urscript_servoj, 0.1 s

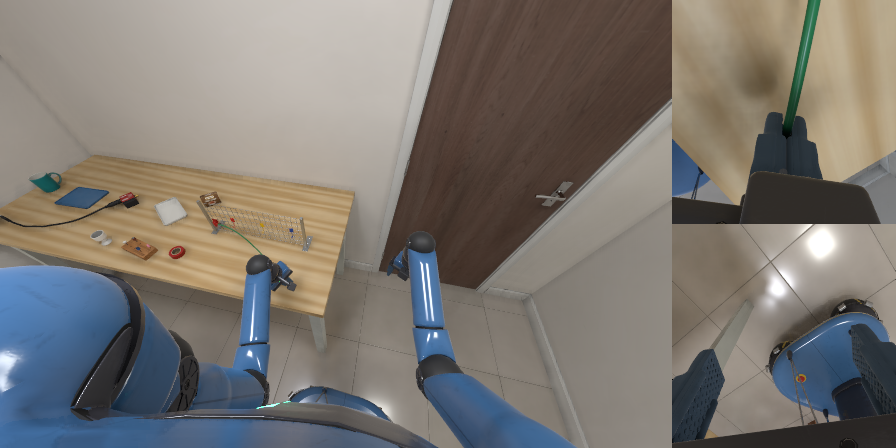R joints -12 20 91 0 -109 -142, 542 -118 981, 2 1 -100, -45 -89 -2, 94. L joints 21 -2 102 14 -86 39, 472 307 903, 31 -14 -94, 81 -48 34, 5. Torso joints 791. Base. Camera 107 20 1716, 65 16 -74, 25 -97 0
servoj([-0.2070, 0.3446, 1.5895, 0.0024, -1.9110, -2.4714]) # right
rq_move(0) # right
servoj([0.3641, -0.0296, 1.7830, 0.2440, -1.5063, 0.6869]) # left
rq_move(243) # left
set_torso([0.791])
set_base([0.000, 0.000, 0.0000])

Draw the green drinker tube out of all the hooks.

servoj([0.3647, -0.0241, 1.7163, 0.2378, -1.4571, 0.6637]) # left
rq_move(255) # left
set_base([0.000, 0.000, -0.0003])
